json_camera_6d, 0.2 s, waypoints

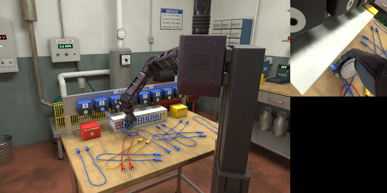R -118 185 1301, -42 89 19, 70 18 69, 7, tips 14 27 104, 17 48 105, 2 46 105, -10 40 101, -23 42 92. Base. Camera 1414, 0 -96 -28
{"arm": {"position": [-0.118, 0.185, 1.301], "rotation": [-0.580, -0.429, 0.693, 0.696, 0.182, 0.694], "gripper": 0.007, "thumb": [0.014, 0.027, 0.104], "index": [0.017, 0.048, 0.105], "middle": [0.002, 0.046, 0.105], "ring": [-0.010, 0.040, 0.101], "little": [-0.023, 0.042, 0.092]}, "base": [0.000, 0.000, 0.000]}

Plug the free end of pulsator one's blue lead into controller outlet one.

{"arm": {"position": [-0.120, 0.184, 1.306], "rotation": [-0.577, -0.431, 0.694, 0.698, 0.181, 0.693], "gripper": 0.000, "thumb": [0.018, 0.065, 0.083], "index": [0.016, 0.027, 0.095], "middle": [0.004, 0.033, 0.099], "ring": [-0.010, 0.038, 0.100], "little": [-0.023, 0.041, 0.092]}, "base": [0.000, 0.000, 0.000]}
